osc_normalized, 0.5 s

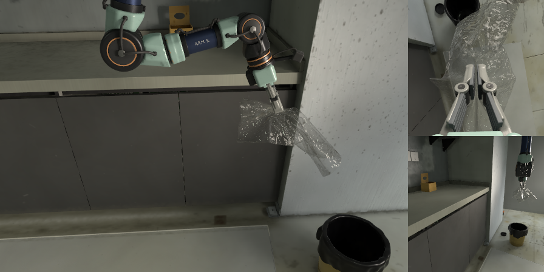R 6 -300 894, -8 -41 -91, -98 18 1, 2. Base. Camera -717 -62 1269, 84 -4 -54, -5 -100 -1

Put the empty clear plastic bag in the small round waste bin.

[0.000, 0.000, 0.000, 0.000, 0.000, 0.000, 0.89, 0.072, -0.942, -0.004]
